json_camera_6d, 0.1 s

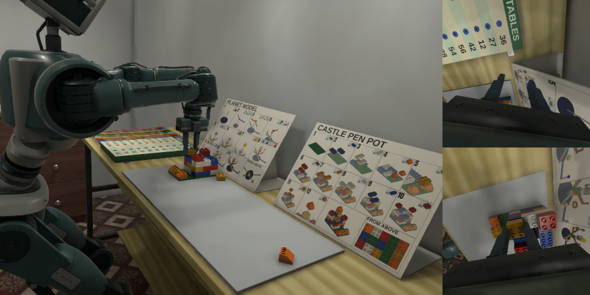R -117 7 1258, -8 96 26, 85 -7 53, 30. L -91 -109 1449, -7 97 25, 99 3 16, 48. Base. Camera 441, 8 -96 -26
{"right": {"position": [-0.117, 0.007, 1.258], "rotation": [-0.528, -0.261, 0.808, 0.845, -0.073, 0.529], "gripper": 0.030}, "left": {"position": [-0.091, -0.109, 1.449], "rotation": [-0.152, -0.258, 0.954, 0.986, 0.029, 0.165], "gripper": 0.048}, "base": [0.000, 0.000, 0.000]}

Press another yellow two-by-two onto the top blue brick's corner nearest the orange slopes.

{"right": {"position": [-0.118, 0.013, 1.260], "rotation": [-0.528, -0.261, 0.808, 0.845, -0.073, 0.529], "gripper": 0.000}, "left": {"position": [-0.091, -0.109, 1.450], "rotation": [-0.152, -0.258, 0.954, 0.986, 0.029, 0.165], "gripper": 0.048}, "base": [0.000, 0.000, 0.000]}
